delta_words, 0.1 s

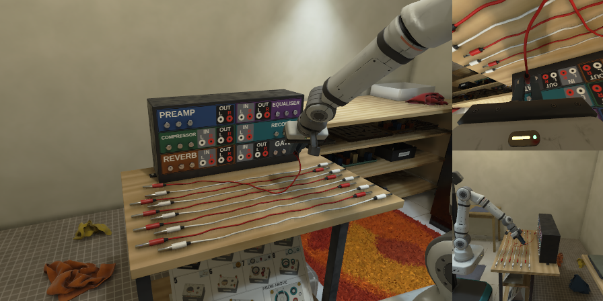R 213 311 843, -8 75 65, -100 -4 -8, 11. Base. Camera 422, 0 35 94, 100 1 0

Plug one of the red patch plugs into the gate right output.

R left 34 down 29 away 27 ccw 10 tipright 1 close 11 B500500500
